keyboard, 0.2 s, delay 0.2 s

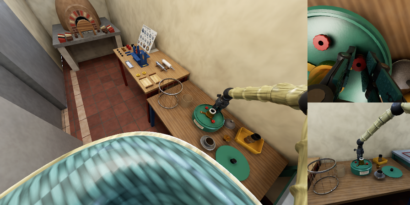R 576 805 526, 0 100 0, 97 0 -25, 22. Base. Camera 1621, 0 79 61, 100 0 0

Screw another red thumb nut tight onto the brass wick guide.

> e25 x8
